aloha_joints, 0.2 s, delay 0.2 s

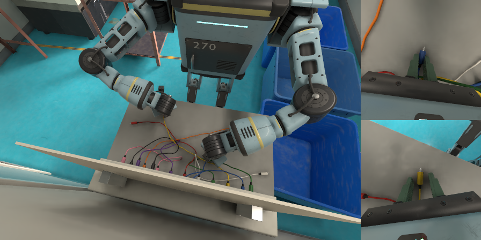R joints 87 40 -104 116 -95 93 42, 284 -218 15, -36 -26 -89, -59 81 0, 35. L joints 98 12 -111 76 -87 75 21, 474 70 13, -11 11 -99, 69 73 0, 12. Torso joints 491. Base. Camera 675 -15 765, -42 -12 -90, -21 98 -3
[1.712, 0.203, -1.943, 1.329, -1.514, 1.315, 0.366, 0.11, 1.518, 0.706, -1.817, 2.020, -1.655, 1.631, 0.737, 0.32, 0.491, 0.000, 0.000, 0.000]

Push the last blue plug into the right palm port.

[1.749, 0.202, -1.939, 1.368, -1.515, 1.349, 0.286, 0.00, 1.516, 0.708, -1.819, 2.019, -1.664, 1.626, 0.737, 0.32, 0.491, 0.000, 0.000, -0.001]
